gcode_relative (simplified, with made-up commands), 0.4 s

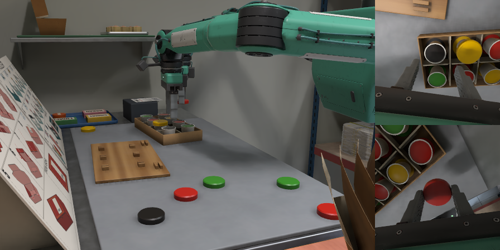R 551 -323 106, -1 0 -100, -24 -97 1, 48. L 617 -122 101, 1 0 -100, 4 -100 0, 62. Base. Camera 770 993 332, -17 -96 -23, -98 18 0

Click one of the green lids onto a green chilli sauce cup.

T1 G91 G1 X61.7 Y0.0 Z-5.2 A0.0 B0.0 C0.0 S38.2
T2 G91 G1 X-41.3 Y83.9 Z0.5
